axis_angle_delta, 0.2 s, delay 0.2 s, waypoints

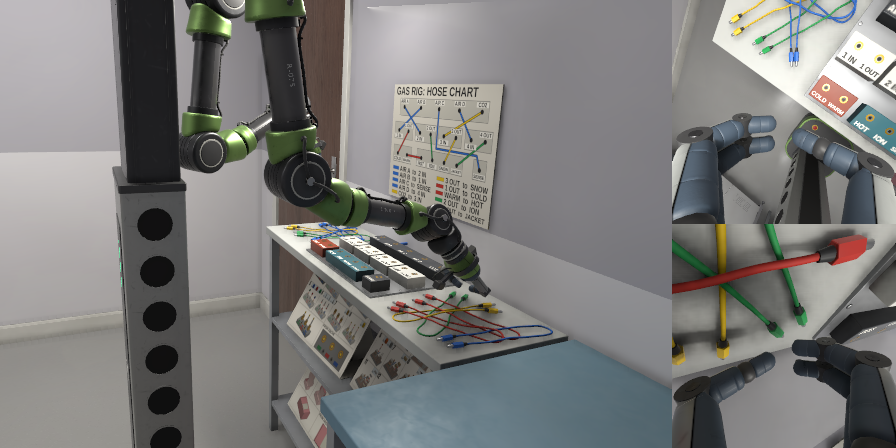R 597 -164 886, 56 43 -71, -31 90 30, 16, tips 0 -17 130, 12 16 131, -12 16 131. L 356 339 1062, 0 30 -95, 46 -85 -27, 16, tips 0 17 129, 12 -16 131, -12 -16 131. Base. Camera -215 -1118 1334, 41 88 -24, 91 -42 3

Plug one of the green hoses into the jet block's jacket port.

right position: 0.0 0.1 -0.7; rotation: -0.08 -0.57 -0.82 0.8; gripper: 1.6; thumb: 0.0 0.1 0.0; index: 0.0 0.0 0.0; middle: 0.0 0.0 0.0
left position: 0.0 0.1 0.0; rotation: -0.93 -0.37 0.01 0.4; gripper: 1.6; thumb: 0.0 0.0 0.0; index: 0.0 0.0 0.0; middle: 0.0 0.0 0.0
base: 0.0 0.0 -0.1
